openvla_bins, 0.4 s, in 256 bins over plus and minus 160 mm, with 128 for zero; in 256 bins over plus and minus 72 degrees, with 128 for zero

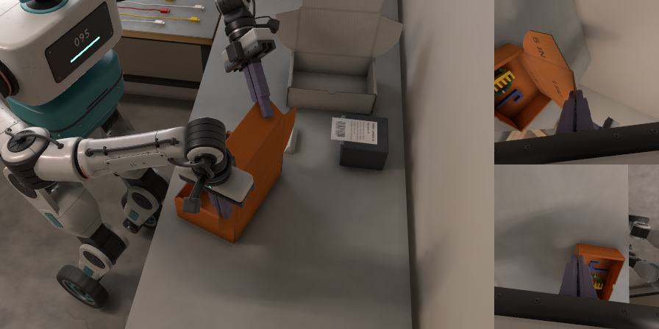R -44 92 1024, 8 49 87, -87 -39 30, 2. L 39 -110 1100, 27 96 -10, 56 -24 -79, 2. Base. Camera 1040, 0 -62 -78

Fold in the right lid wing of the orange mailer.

128 128 128 128 128 128 0 123 132 137 108 156 106 0 128 128 128
